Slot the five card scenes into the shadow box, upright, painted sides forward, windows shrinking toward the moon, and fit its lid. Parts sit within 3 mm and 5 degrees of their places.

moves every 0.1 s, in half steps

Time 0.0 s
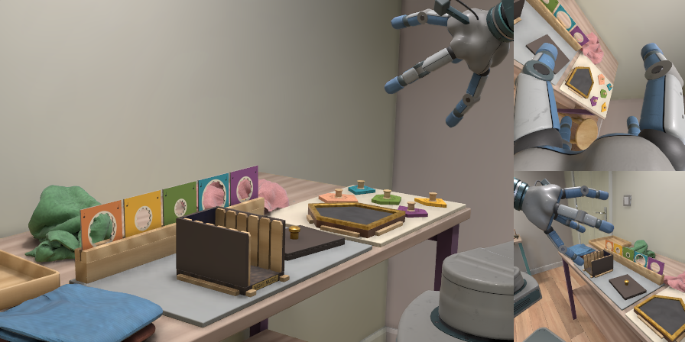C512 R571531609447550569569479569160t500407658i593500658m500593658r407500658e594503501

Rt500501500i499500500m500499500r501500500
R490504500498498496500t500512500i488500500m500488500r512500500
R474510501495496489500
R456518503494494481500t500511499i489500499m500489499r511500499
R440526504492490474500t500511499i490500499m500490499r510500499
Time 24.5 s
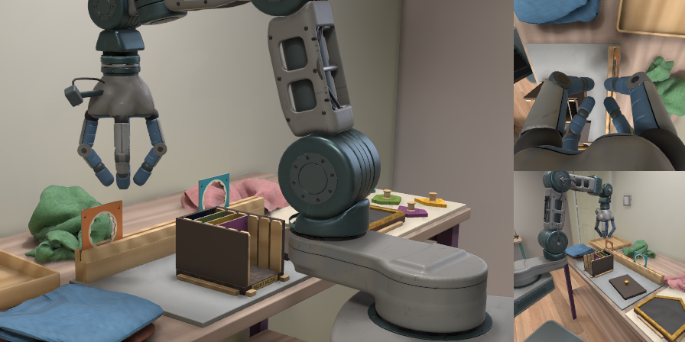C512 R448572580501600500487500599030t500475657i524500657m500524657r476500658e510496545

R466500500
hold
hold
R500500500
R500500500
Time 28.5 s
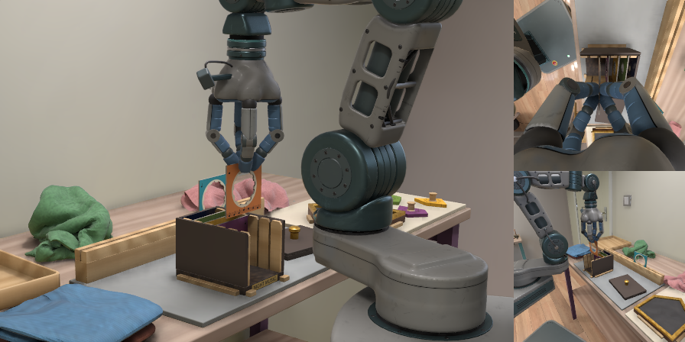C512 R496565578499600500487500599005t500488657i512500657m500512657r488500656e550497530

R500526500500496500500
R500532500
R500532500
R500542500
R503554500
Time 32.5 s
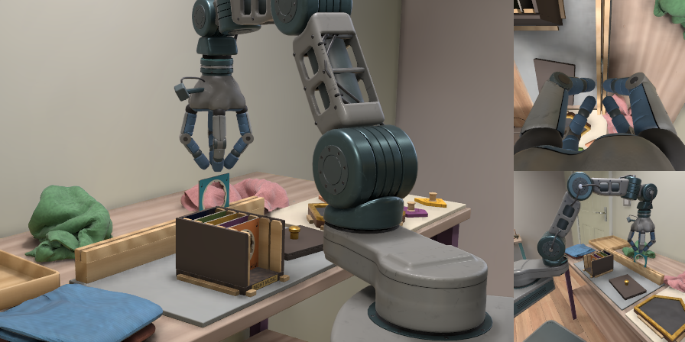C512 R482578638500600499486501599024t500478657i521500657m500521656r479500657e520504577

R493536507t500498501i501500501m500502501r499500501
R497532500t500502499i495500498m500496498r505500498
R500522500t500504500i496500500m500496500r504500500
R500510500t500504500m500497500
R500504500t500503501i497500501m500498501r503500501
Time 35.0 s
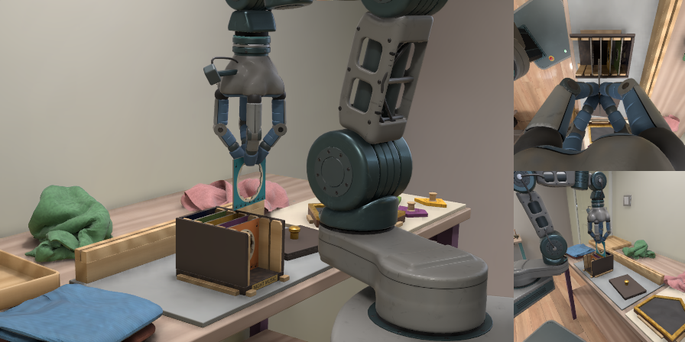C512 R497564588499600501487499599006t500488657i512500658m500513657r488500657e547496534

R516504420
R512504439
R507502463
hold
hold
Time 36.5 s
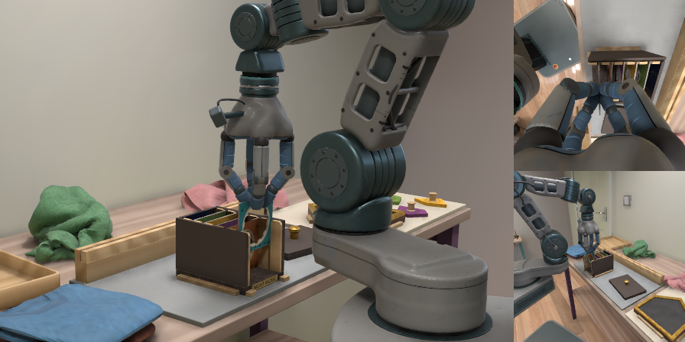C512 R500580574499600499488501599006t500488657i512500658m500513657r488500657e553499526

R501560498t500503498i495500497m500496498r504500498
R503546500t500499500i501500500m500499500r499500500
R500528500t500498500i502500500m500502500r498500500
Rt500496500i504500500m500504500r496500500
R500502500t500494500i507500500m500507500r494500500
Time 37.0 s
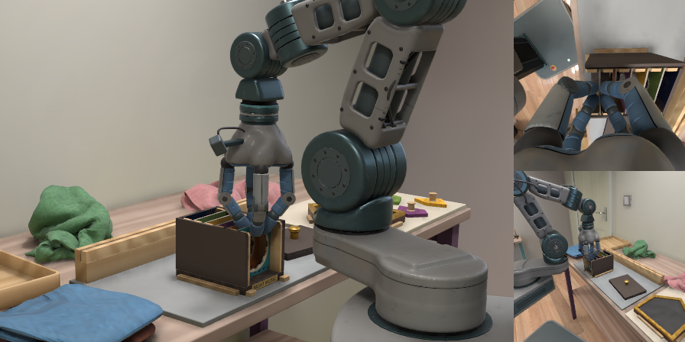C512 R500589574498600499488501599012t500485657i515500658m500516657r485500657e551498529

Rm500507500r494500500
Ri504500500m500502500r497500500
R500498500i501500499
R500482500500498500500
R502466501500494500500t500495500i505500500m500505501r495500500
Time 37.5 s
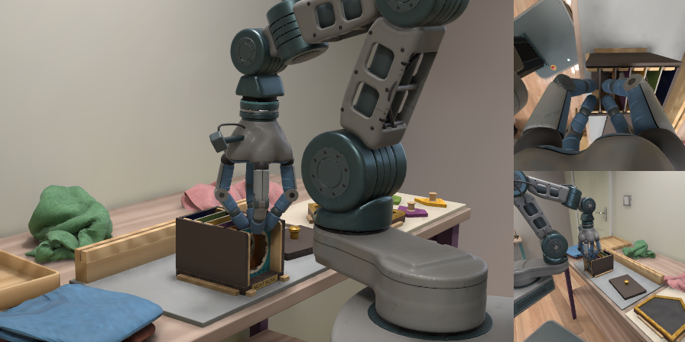C512 R500586574498600499487501599020t500480658i520500657m500519657r481500658e552498528

R503454510500484500500t500491500i509500500m500509500r491500500
R507452520500474500500m500509500r491500500
R509464531500466500500
R512478538500464500500
R515490543501462498500
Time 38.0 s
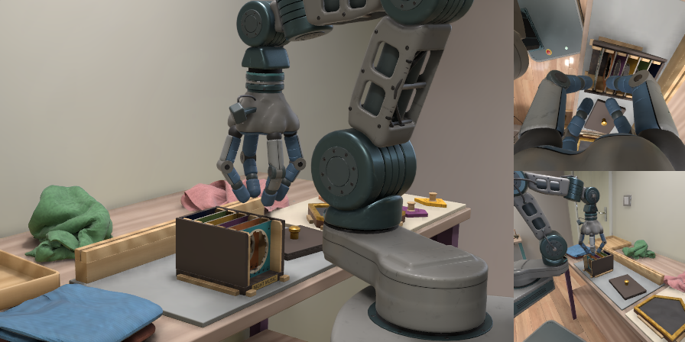C512 R503577581498600499461500592038t500472658i528500657m500528657r472500658e554498530

R517496547501462498500
R518498553500464500500
R518500557500464500500
R521502560501462498500
R519502559503462500500
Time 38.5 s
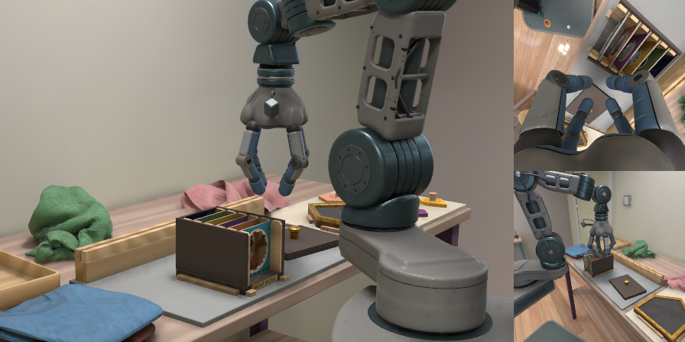C512 R508577595500600499432501574038t500472658i528500657m500529657r471500658e551495540

R519504556502464501500
R518506553502464501500
R518510550501462498500
R516514549501462498500
R517520555503462500500
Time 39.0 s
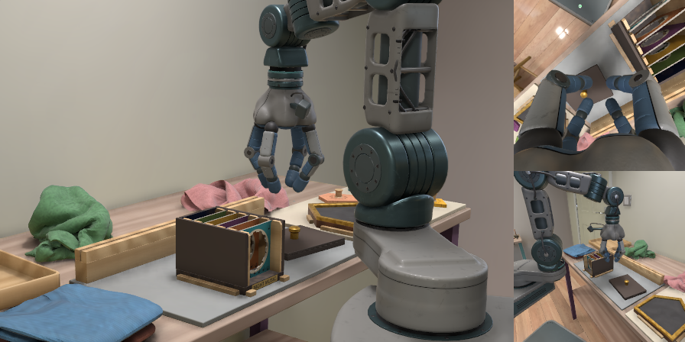C512 R513580609500600499412501547038t500472658i528500657m500529657r471500658e550494550

R521526560502462501500
R520532557502464501500
R518538553503464500500
R516540546503464500500
R514540542503466500500
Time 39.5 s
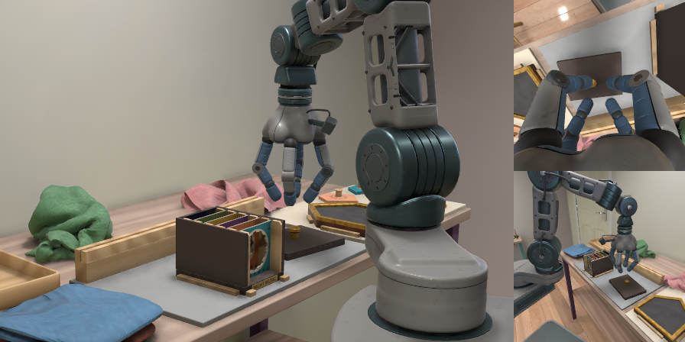C512 R517589623500600499401500515038t500472658i528500657m500529657r471500658e548495563

R511532533500474500500
R507522520500482500500
R503510510
hold
R500500500503500500500
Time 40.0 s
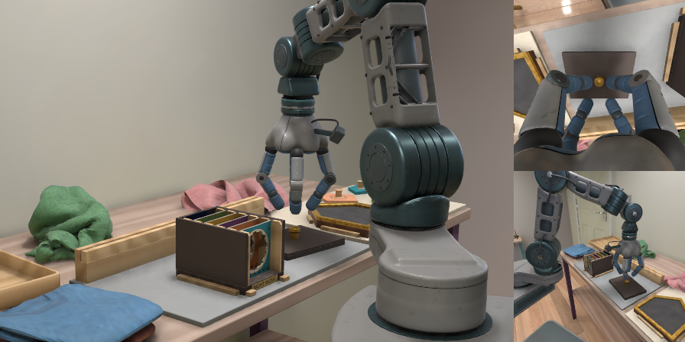C512 R519593627500600500400500504038t500472658i528500657m500529657r471500658e547497569

hold
R500500500500500500500
hold
hold
R500518500
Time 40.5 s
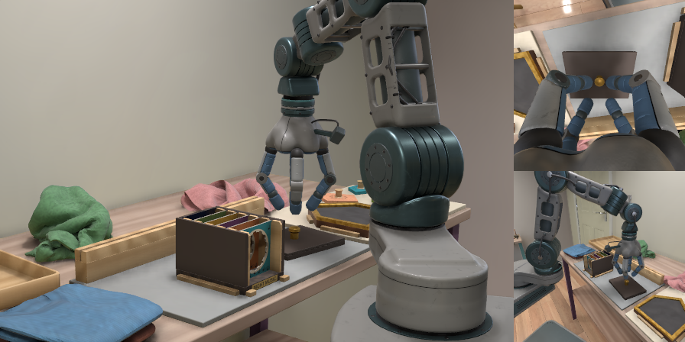C512 R519593627500600500400500503038t500472658i528500657m500529657r471500658e547497569

R500538500t500503500i497500500m500497500r503500500
R500548500t500503499i496500499m500496499r505500499
R500544500t500502500i498500500m500497500r503500500
R500538500t500503499i496500499m500496499r505500499
R500532500t500499500i501500500m500501500r499500500
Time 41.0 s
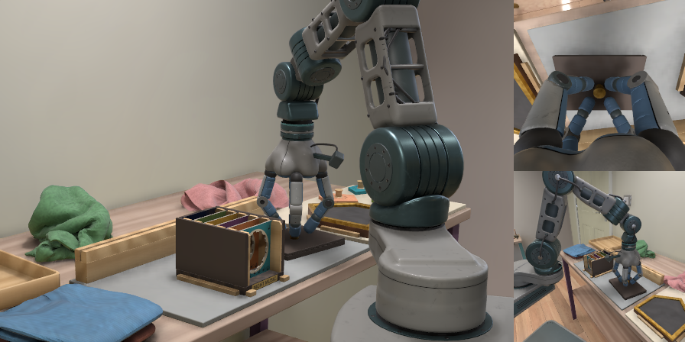C512 R519605627500600500400500503030t500475657i524500657m500525657r476500657e545499573

R500518500t500500501i500500501m500500501r499500500
Rt500499501i501500501m500501501
hold
Rt500506500i495500500m500495500r504500500
hold
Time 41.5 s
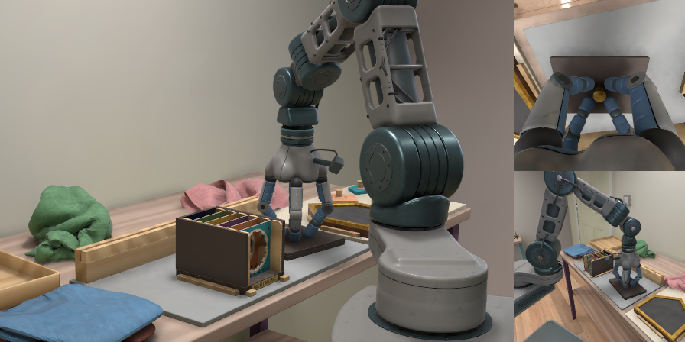C512 R519606628500600500400500503027t500477658i523500658m500523658r476500657e544499574

Rt500506500i495500500m500495500r504500501
Rt500506500i495500500m500495500r504500500
Rt500506500i495500500m500495500r505500500
Rt500506500i495500500m500495500r505500500
Rt500500499i500500499m500500499r505500500
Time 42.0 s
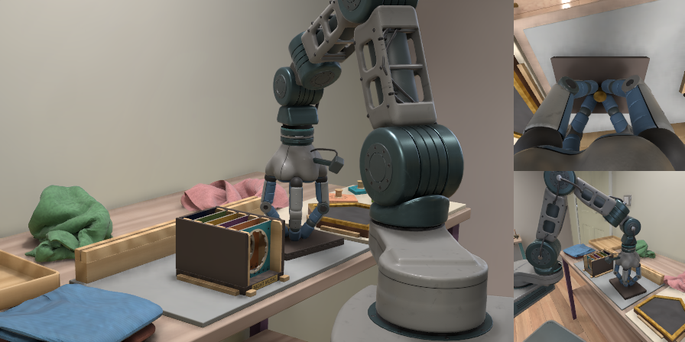C512 R519606628500600500400500503017t500484659i518500658m500520659r481500658e544499574

Rt500504498i496500498m500495498r503500499
Rt500507496i490500495m500489494r508500495
Rt500511495i485500493m500484493r512500493
Ri485500493m500484492r513500493
Ri486500493
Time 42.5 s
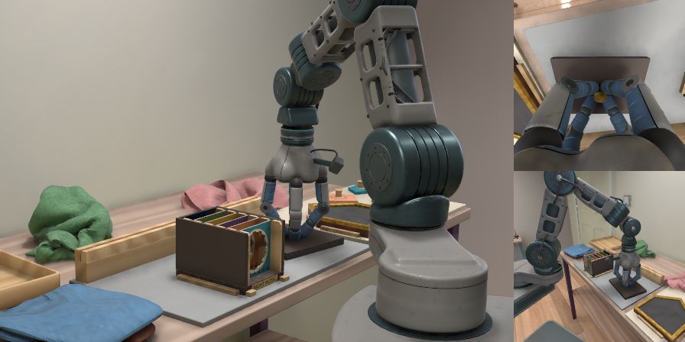C512 R519606627500600500400500503014t500485657i517500657m500519658r483500657e544499574

hold
Rm500485493
hold
R500496500
R500480500500502500500
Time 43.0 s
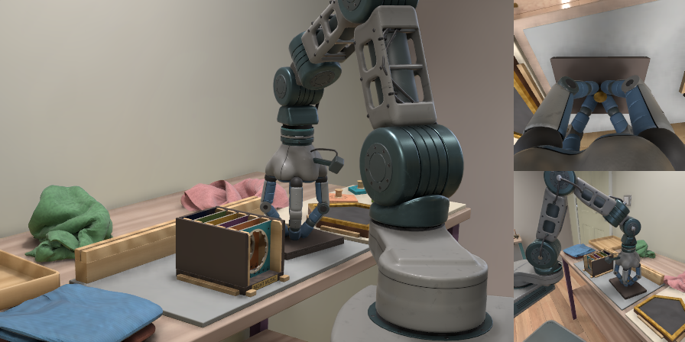C512 R519606628500600500400500504014t500485657i517500657m500519658r483500657e544499574

R500460500500506500500
R500442497500518500500
R498434499500528500500
R496430495500534500500e513492472
R494432491500536500500
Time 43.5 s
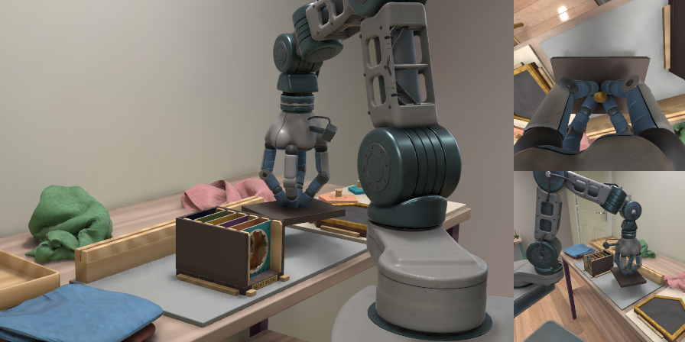C512 R518592627500600500402500522014t500485657i517500657m500519658r483500657e547497567

R490438483500536500500
R483444475498536499500
R479456468498536499500
R479468465500538500500
R478478462500536500500
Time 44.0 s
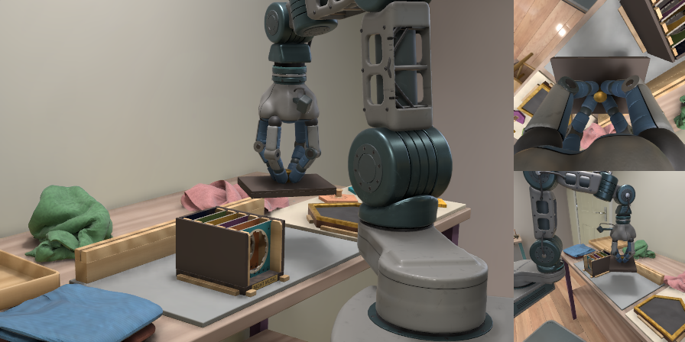C512 R514578620500600501415500553014t500485657i517500657m500519658r483500657e547495558

R477486461499536502500
R473490456499536502500
R469494450498536499500
R466498445498536499500
R462502440500536500500
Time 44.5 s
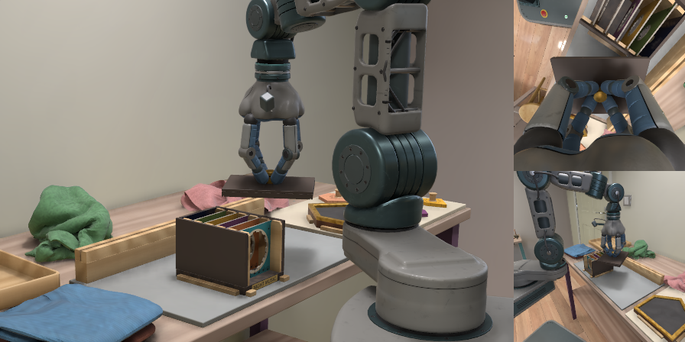C512 R506576606500600500440500580014t500485657i517500657m500519658r483500657e546494549

R461504437500536500500
R461504437500538500500
R461504437499538502500
R461502437499536502500e500502473
R463502439500534500500
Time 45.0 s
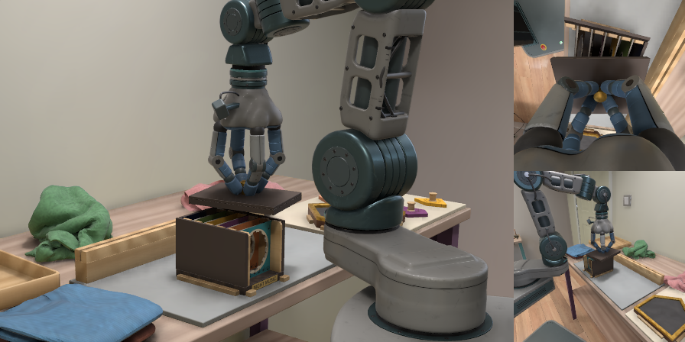C512 R496577590500600501470499595014t500485657i517500657m500519658r483500657e545495540

R467502444498532499500i487501493r513501493
R473502456497524500500
R481502471499516502500t500509496i487501493m501485493r513501493
R492500487500510500500i487501493m501485493r513501493
Ri487501493m501485493r513501493
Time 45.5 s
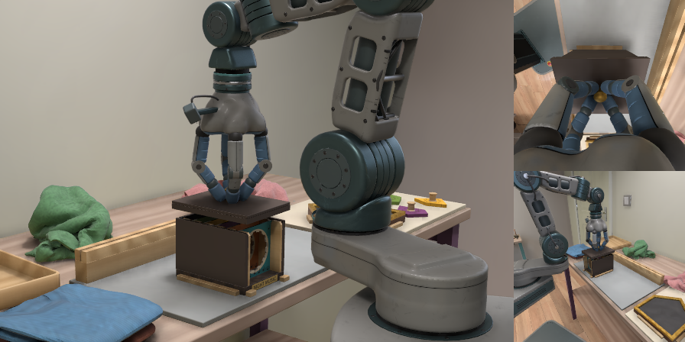C512 R491578581500600500487500599014t500485657i517500657m500519658r483500657e544495536

R500500500i487501493m501485493r513501493
Ri487501493m501485493r513501493
Ri487501493m501485493r513501493
R500508500i487501493m501485493r513501493
R500518500499500502500i487502493m501485493r513502493
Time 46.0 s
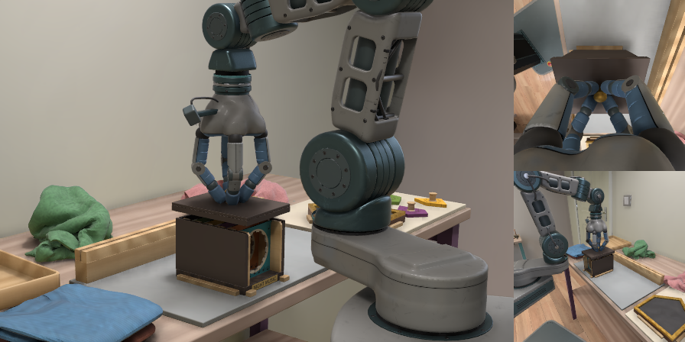C512 R491579581500600500486500599014t500485657i517500657m500519658r483500657e543495536

R500520500i487502493m501485493r513502493
R500514500i487502493m501485493r513502493
R498512499i487502493m501485493r513502493
R498512499i487502493m501485493r513502493
R500512500i487502493m501485493r513502493
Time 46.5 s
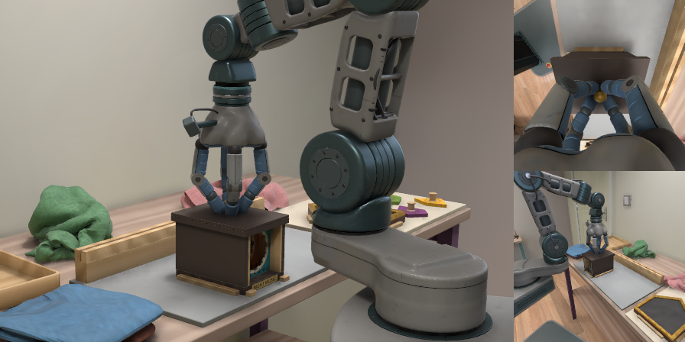C512 R490583581500600500487500599014t500485657i517500657m500519658r483500657e542495537

R501510498i487502493m501485493r513502493
R500506500i487502493m501485493r513502493
Ri487502493m501485493r513502493
R500504500500500500500i486502493m501485493r513502493
Ri486502493m501485493r513502493
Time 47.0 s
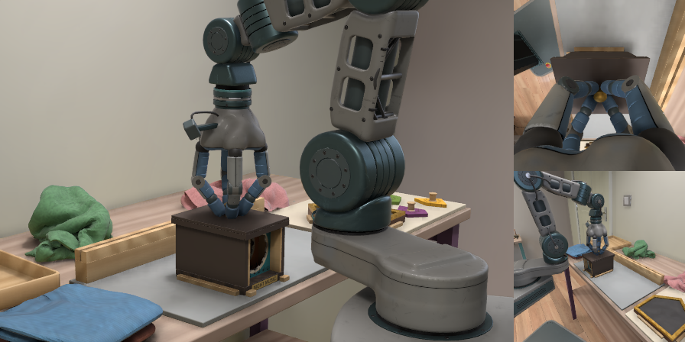C512 R490584581499600500487500599014t500485658i517500657m500519658r483500657e542495537

Rt500506497i490501495m501488495r510501495
R500502500t500502499i497501498m500496498r503501498
R500500500t500499500i501500500m500501500r499500500
Rt500497500i503500500m500504500r497500500
Rt500495500i505500500m500505500r495500500
Rt500484500i513500500m500514500r486500500
R500496500t500485500i511500500m500514500r490500500
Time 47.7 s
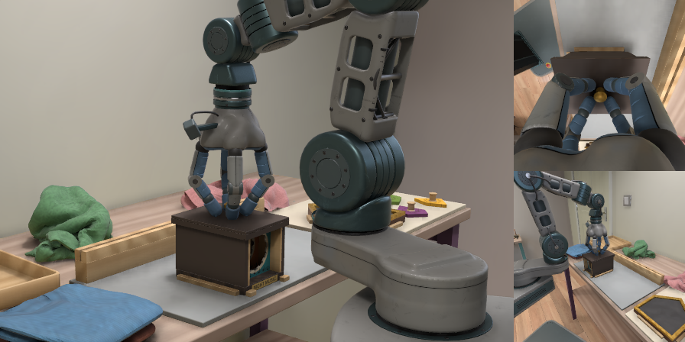C512 R490584581500600500487500599034t500474658i526500658m500527657r474500657e542495537

R500480500t500488500i507500500m500513500
R500462500502500501500i505500500m500506500r496500500
R501454498505500504500t500492500i510500500m500507500r490500500
R501450498507500507500m500504500
R501446498511500515500
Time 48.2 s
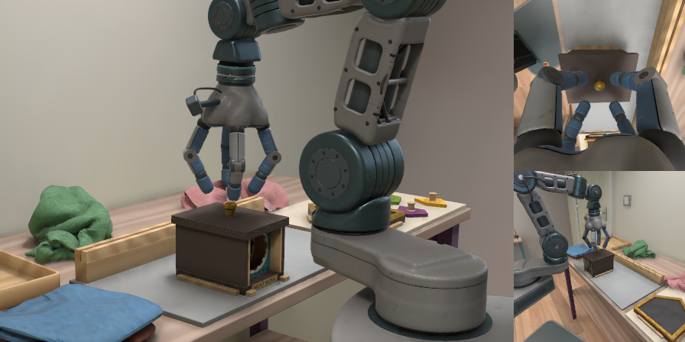C512 R490573581495600504487495599059t500461658i538500658m500539658r462500657e547496533

R503440500516500522500
R504436498521500525500
R502434497522500524500e562536459
R501440498521500522500
R503446500517500520500
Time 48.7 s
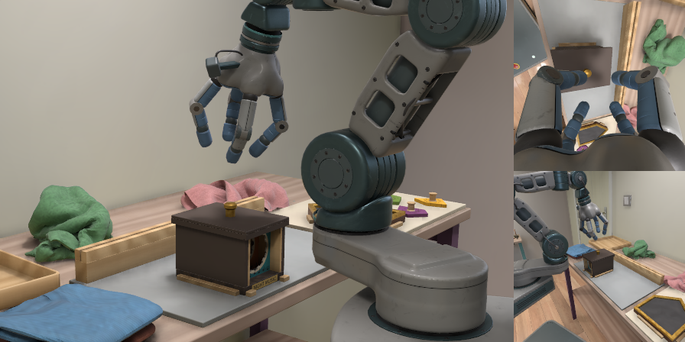C512 R491558581476595521489476597060t500460658i539500658m500540658r461500657e561504522

R501458498513500517500
R501472498509500511500
R500486500
R499496502502500501500
hold
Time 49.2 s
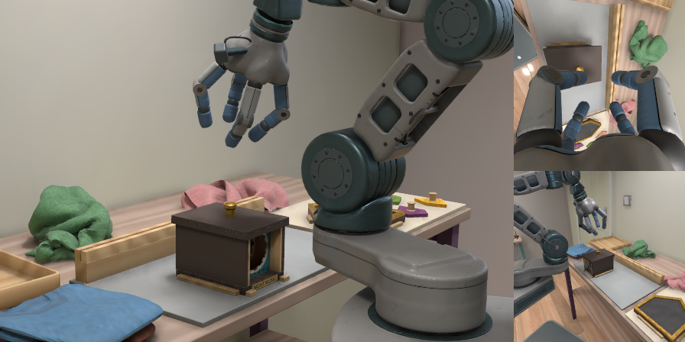C512 R491551581467590527492468595060t500460658i540500658m500540658r461500657e566508518

hold
hold
hold
hold
hold
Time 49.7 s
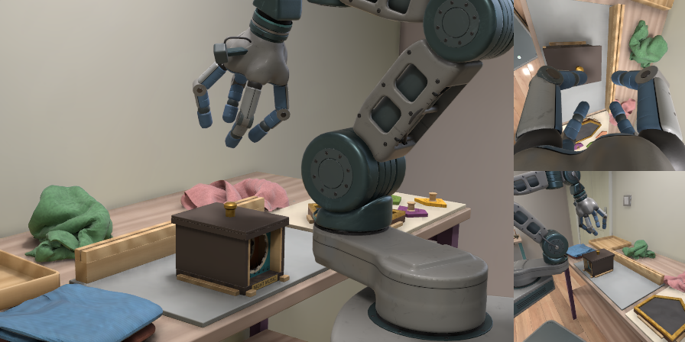C512 R491551581467591527492468595060t500460658i540500658m500540658r461500657e566508518

hold
hold
hold
hold
hold
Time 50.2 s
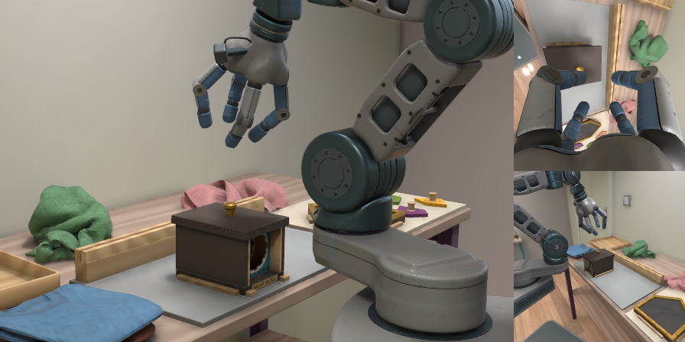C512 R491551581467591527492468595060t500460658i540500658m500540658r461500657e566508518

done
